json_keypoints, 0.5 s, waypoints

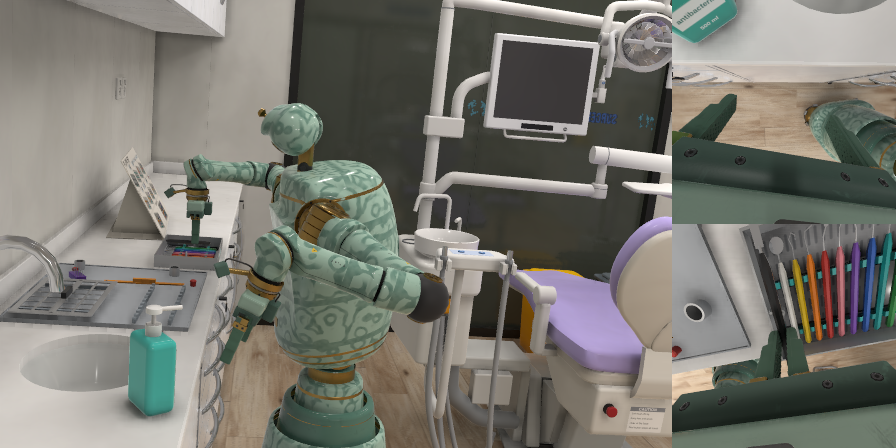R 352 -405 89, -1 1 -100, -14 -99 -1, 9. L 304 444 82, 32 -12 -94, -34 -94 0, 110. Base. Camera 450 1788 600, -23 -95 -19, -97 22 9
{"right": {"points": [352.8, -406.1, 209.0, 353.8, -390.8, 89.1, 349.9, -419.3, 88.9]}, "left": {"points": [265.6, 458.4, 194.5, 281.7, 383.4, 81.7, 326.2, 505.5, 81.7]}, "base": [0.0, 0.0, 0.000]}

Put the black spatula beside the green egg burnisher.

{"right": {"points": [322.7, -573.9, 201.6, 322.4, -563.7, 81.6, 319.9, -583.5, 81.6]}, "left": {"points": [265.7, 458.4, 194.5, 281.8, 383.4, 81.6, 326.3, 505.6, 81.7]}, "base": [0.1, 0.1, 0.000]}
